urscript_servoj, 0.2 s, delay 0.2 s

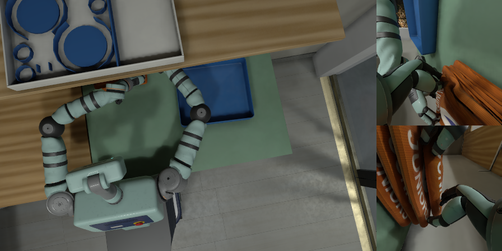R joints 99 60 -65 68 142 -38 -83, 789 -146 78, 70 22 -68, 0 95 31, 40, tips 12 13 104, 17 66 105, 3 66 106. L joints 126 28 -83 76 90 -57 -6, 661 -139 79, 67 12 -74, 0 99 16, 0, tips 12 -37 103, 18 -48 107, 1 -44 106. Torso joints 69. Base. Camera 251 -312 1244, 11 -2 -99, -17 -99 0
servoj([1.7304, 1.0440, -1.1407, 1.1782, 2.4761, -0.6690, -1.4471]) # right
rq_move(128) # right
set_thumb([0.012, 0.013, 0.104]) # right
set_index([0.017, 0.066, 0.105]) # right
set_middle([0.003, 0.066, 0.106]) # right
servoj([2.1973, 0.4814, -1.4480, 1.3212, 1.5757, -0.9958, -0.1014]) # left
rq_move(255) # left
set_thumb([0.012, -0.037, 0.103]) # left
set_index([0.018, -0.048, 0.107]) # left
set_middle([0.001, -0.044, 0.106]) # left
set_torso([0.069])
set_base([0.000, 0.000, 0.0000])

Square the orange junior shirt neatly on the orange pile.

servoj([1.7369, 1.0322, -1.1432, 1.1720, 2.4771, -0.6738, -1.4313]) # right
rq_move(143) # right
set_thumb([0.013, 0.016, 0.104]) # right
set_index([0.017, 0.064, 0.106]) # right
set_middle([0.003, 0.063, 0.105]) # right
servoj([2.1956, 0.4816, -1.4480, 1.3202, 1.5757, -0.9945, -0.1037]) # left
set_thumb([0.014, -0.052, 0.097]) # left
set_index([0.016, -0.032, 0.100]) # left
set_middle([0.004, -0.038, 0.102]) # left
set_base([0.000, 0.000, -0.0005])
